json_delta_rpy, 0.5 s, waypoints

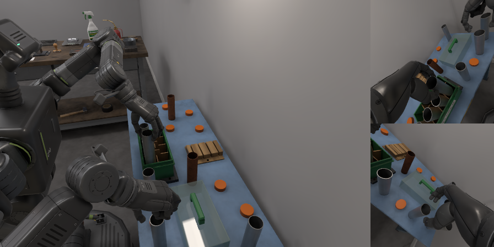R 407 -345 171, 0 0 -100, 98 17 0, 51, tips 15 13 124, 24 80 126, 6 80 125, -10 41 66, -22 39 59. L 423 -74 205, 0 -3 -100, -87 49 -2, 30, tips 14 -25 124, 24 -71 125, 6 -69 124, -10 -42 56, -22 -42 51. Base. Camera 398 -667 659, 21 79 -57, 97 -26 0

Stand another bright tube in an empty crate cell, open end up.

{"right": {"position": {"x": -0.3, "y": -0.5, "z": 0.0}, "thumb": {"thumb_x": -0.3, "thumb_y": -0.7, "thumb_z": 0.1}, "middle": {"middle_x": 0.0, "middle_y": 0.2, "middle_z": 0.0}, "ring": {"ring_x": 0.0, "ring_y": 0.2, "ring_z": 0.0}, "little": {"little_x": 0.5, "little_y": 0.1, "little_z": -0.2}}, "left": {"position": {"x": -0.2, "y": -0.2, "z": -70.1}, "rotation": {"roll": 0.0, "pitch": -0.1, "yaw": 0.0}, "grip": 0.16, "thumb": {"thumb_x": 2.0, "thumb_y": -16.4, "thumb_z": -4.1}, "index": {"index_x": -1.3, "index_y": 9.4, "index_z": -2.4}, "middle": {"middle_x": 0.0, "middle_y": 7.1, "middle_z": -2.1}, "ring": {"ring_x": -0.9, "ring_y": 0.1, "ring_z": -0.3}, "little": {"little_x": 0.4, "little_y": 0.2, "little_z": 0.2}}, "base": {"forward": 0.1, "left": -0.1, "turn_left": 0.0}}
